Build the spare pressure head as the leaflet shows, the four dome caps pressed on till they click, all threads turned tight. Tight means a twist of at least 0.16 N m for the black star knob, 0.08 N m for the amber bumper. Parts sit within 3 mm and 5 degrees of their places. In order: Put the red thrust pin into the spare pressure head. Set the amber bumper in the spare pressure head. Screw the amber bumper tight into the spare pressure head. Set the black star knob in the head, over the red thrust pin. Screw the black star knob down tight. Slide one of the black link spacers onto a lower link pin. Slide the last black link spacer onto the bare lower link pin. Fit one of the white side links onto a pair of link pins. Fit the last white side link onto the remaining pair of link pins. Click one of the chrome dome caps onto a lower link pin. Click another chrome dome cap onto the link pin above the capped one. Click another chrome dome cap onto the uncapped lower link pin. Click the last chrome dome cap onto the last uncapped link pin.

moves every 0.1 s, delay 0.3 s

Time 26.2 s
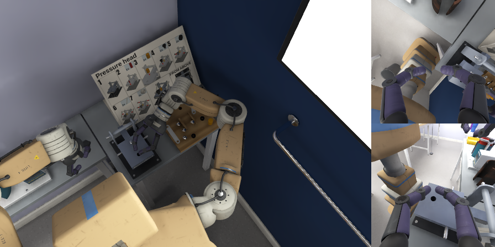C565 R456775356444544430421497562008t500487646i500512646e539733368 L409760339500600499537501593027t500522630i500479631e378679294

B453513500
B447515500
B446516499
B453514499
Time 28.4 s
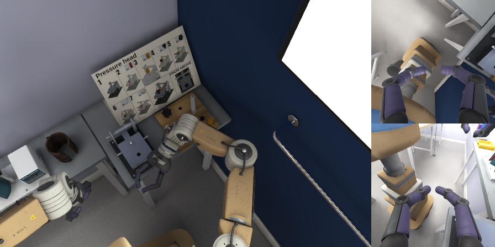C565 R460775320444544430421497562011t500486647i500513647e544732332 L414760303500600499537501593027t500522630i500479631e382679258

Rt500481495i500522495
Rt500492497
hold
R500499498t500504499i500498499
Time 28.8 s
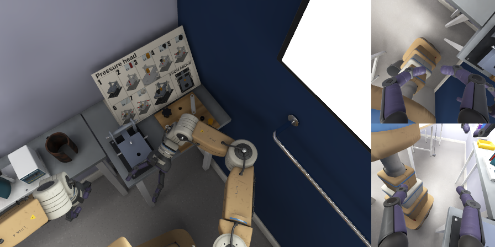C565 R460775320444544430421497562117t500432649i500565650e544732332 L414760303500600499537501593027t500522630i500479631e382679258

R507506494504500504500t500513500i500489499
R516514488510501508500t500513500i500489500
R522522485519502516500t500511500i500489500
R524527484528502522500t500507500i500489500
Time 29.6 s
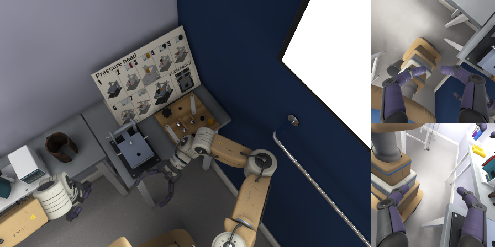C565 R468785315433548444426465558100t500441646i500558647e563740324 L414760303500600499537501593027t500522630i500479631e382679258

R511526494536478514500t500508500i500488488
R510525494535475512500t500508498i500488486e499500501
R508523495534473511500t500508495i500489490
R506522495532471511500t500508491i500490495
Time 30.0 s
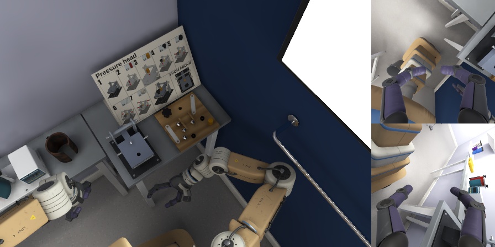C565 R475797312426553460437424516078t500449646i500543645e575742315 L414760303500600499537501593027t500522630i500479631e382679258

R506521496530469511500t500509489i500490499
R505520496529468511500t500511489i500495500
R505520496528468511500t500509493i500495500
R504521496527466511500t500507497
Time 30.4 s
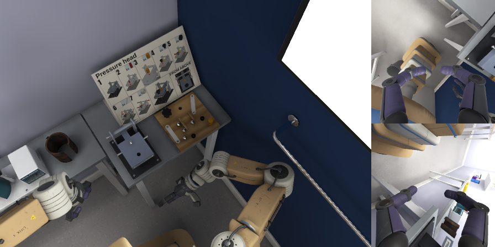C565 R478808310431561460457422456052t500460641i500528631e574743316 L414760303500600499537501593027t500522630i500479631e382679258

R503520497526465510500t500505499
R503519497525464508500t500505500
R502519497523463507500t500504500e471497516
R502520497521462506500t500505499i500496498
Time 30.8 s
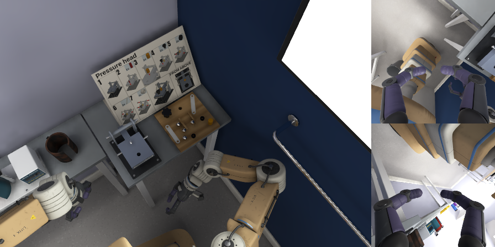C565 R481818309441567456500445417033t500472630i500521631e568744320 L414760303500600499537501593027t500522630i500479631e382679258

R501520497520461505500t500500499i500499499
R502522496519459505500t500502499i500495498
R501523496517459504500t500501501i500502501
R500524496515459503500i500502501
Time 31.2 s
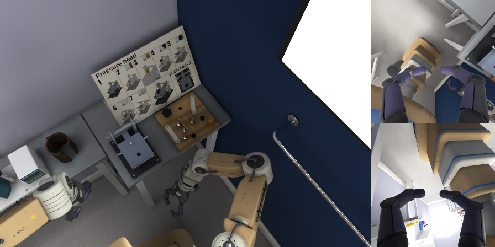C565 R482827308458577452551476417025t500478630i500519630e557744326 L414760303500600499537501593027t500522630i500479631e382679258

R500526496514458502500
R500530495513457501500
R499535495510461500500
R498540495508467500500
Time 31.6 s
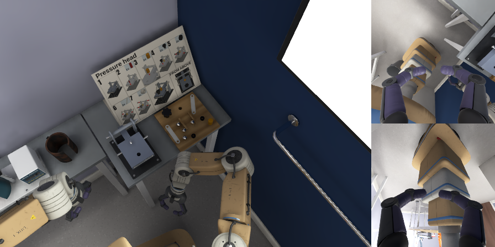C565 R484838307481587454591497458023t500479630i500519630e541745330 L414760303500600499537501593027t500522630i500479631e382679258

R498535495505477500500
R498525496503489500500
R499513498502496500500
hold
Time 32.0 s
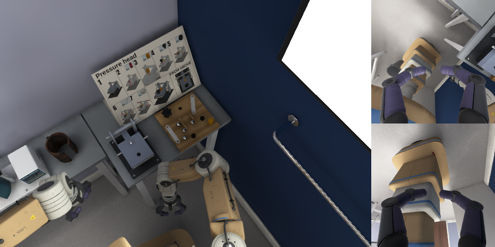C565 R484853305505593463599500513024t500479630i500520630e520750329 L414760303500600499537501593027t500522630i500479631e382679258

hold
hold
hold
R500500499 L500501499
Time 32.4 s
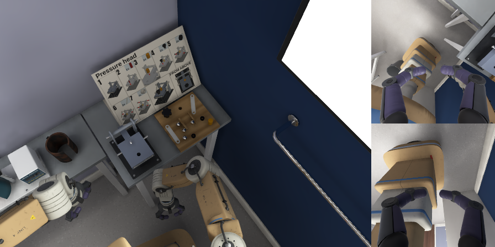C565 R484861305509594467597500524024t500479630i500520630e514755326 L414760303500600499537501593027t500522630i500479631e382679258

R500504498e498504500 L500504499e500508503
R500508498e498509501 L500508498e499513503
R500512499e500514501 L500512498e499517503
R500515499e500519501 L500516499e499521504
R501519499e500523501 L500520499e498525505
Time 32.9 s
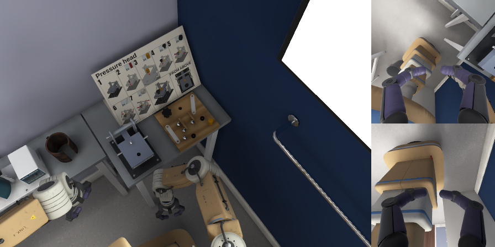C565 R484862305509594467597500524024t500479630i500520630e514755326 L414761303500600499537501593027t500522630i500479631e382681259

R501523499e499525500 L500523498e497527505
R500526499e498527499 L500527498e497528506
R500523499500500500500e499526500 L500524498e498526505
R500521499e499524501 L500521499e498525504
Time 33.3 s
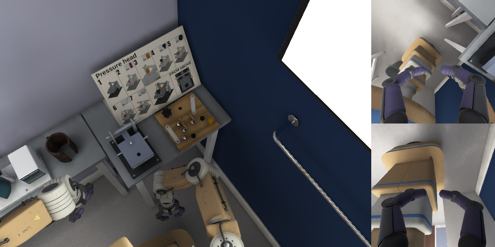C565 R484869304509594467597500524024t500479630i500520630e515763327 L414768303500600499537501593027t500522630i500479631e381689260

R500520499e500523501 L500519499e498524504
R500520499e499523501 L499521499e498524504
R500518499e500521502 L499519499e499522503
R501519499e500522502 L500519498e499523504
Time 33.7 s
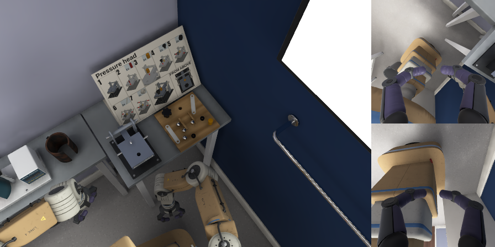C565 R484879304509594466597500524024t500479630i500520630e515773327 L414779303500600499537501593027t500522630i500479631e380700261

R501520499e500523502 L501520498e499524504
R500519499e500522502 L500519499e499523504
R500518499e500521502 L500518499e499522504
R500518499e500521502 L500518498e498522504
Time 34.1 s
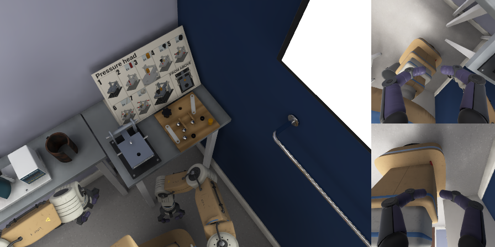C565 R484889304509594466597500524024t500479630i500520630e515783328 L414788303500600499537501593027t500522630i500479631e378709263

R500518499e499522502 L500519498e498523504
R500519499e499523502 L500520499e498524505
R500520499e499523502 L500520499e498524505
R500519499e500522502 L500519498499500500500e498523504
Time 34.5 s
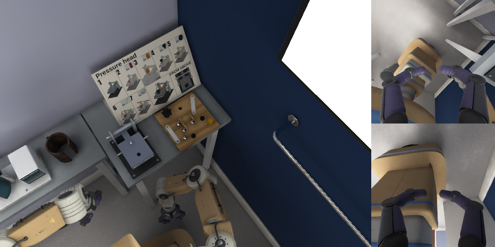C565 R484897304509594466597500524024t500479630i500520630e516792329 L414797303500600499537501593027t500522630i500479631e377719264

R500518499e500522503 L500519498e499522504
R500519500e500523503 L500520499e498523504
R501521500e500524502 L500521499e497525505
R500519499e500523502 L500519499e497524505
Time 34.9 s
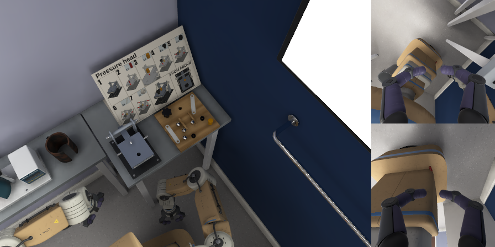C565 R484906304509594466597500524024t500479630i500520630e516802330 L414806303500600499537501593027t500522630i500479631e376728265

R500518499500500500500e499522503 L500518499e497523504
R500518499e500522503 L500519499e497523504
R500519499e500523503 L500519499e497523504
R500519500e500523503 L500519499e497522504
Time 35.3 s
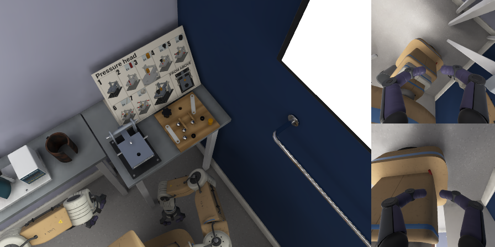C565 R484915304509594466597500524024t500479630i500520630e516811331 L414815303500600499537501593027t500522630i500479631e375738267

R500519500e500523503 L500519498e497523504
R500519500e500523503 L500519499e497522504
R500519499e501523503 L500519499e497521503
R500519499e501524503 L500519498e497521503
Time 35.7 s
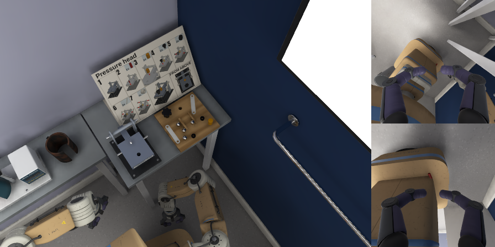C565 R484924304509594466597500524024t500479630i500520630e517821332 L414823303500600499537501593027t500522630i500479631e374747269

R500517500e502523504 L500517498e497521503
R500513500e502521505 L500513499501500500500e498519502
R499508500e502515504 L500508499e499513501
R500504500e501509501 L500504498
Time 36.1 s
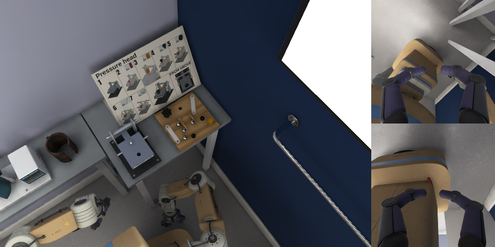C565 R484932304509594466597500524024t500479630i500520630e518831334 L414832303500600499537501593027t500522630i500479631e373756270

hold
R500500500
hold
hold
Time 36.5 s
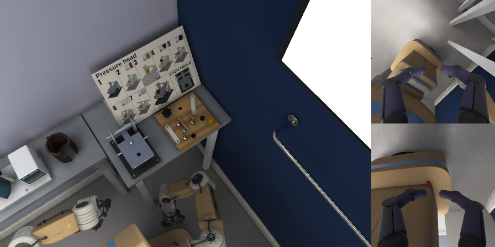C565 R484936305508594466597500524024t500479630i500520630e519837336 L414836303500600500537500593027t500522630i500479631e372761270

hold
R501506493501503500500
R501514487501506500500
R502519483500507500500
